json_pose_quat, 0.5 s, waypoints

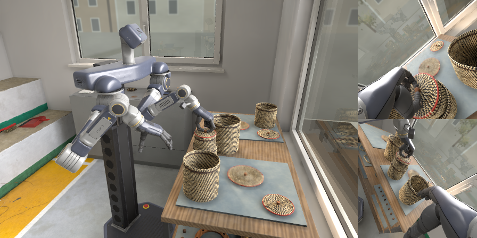R 360 -279 262, 2 3 -100, 71 70 3, 96, tips 15 -12 123, 21 106 124, 4 106 125, -13 107 122, -28 104 102. L 447 55 203, 6 0 -100, -98 -17 -5, 2, tips 16 -34 106, 18 -58 108, 7 -45 63, -10 -43 56, -22 -42 51. Base. Camera 865 -992 752, -44 81 -39, 88 48 -1
{"right": {"position": [0.360, -0.279, 0.262], "rotation": [0.004, 0.384, 0.923, 0.016], "gripper": 0.096, "thumb": [0.015, -0.012, 0.123], "index": [0.021, 0.106, 0.124], "middle": [0.004, 0.106, 0.125], "ring": [-0.013, 0.107, 0.122], "little": [-0.028, 0.104, 0.102]}, "left": {"position": [0.447, 0.055, 0.203], "rotation": [0.016, -0.765, 0.643, -0.023], "gripper": 0.002, "thumb": [0.016, -0.034, 0.106], "index": [0.018, -0.058, 0.108], "middle": [0.007, -0.045, 0.063], "ring": [-0.010, -0.043, 0.056], "little": [-0.022, -0.042, 0.051]}, "base": [0.000, 0.000, 0.000]}

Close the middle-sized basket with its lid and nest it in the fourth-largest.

{"right": {"position": [0.360, -0.280, 0.262], "rotation": [0.005, 0.384, 0.923, 0.015]}, "left": {"position": [0.446, 0.055, 0.142], "gripper": 0.000, "thumb": [0.018, -0.047, 0.099], "index": [0.021, -0.043, 0.099], "middle": [0.007, -0.044, 0.063], "ring": [-0.011, -0.043, 0.055]}}
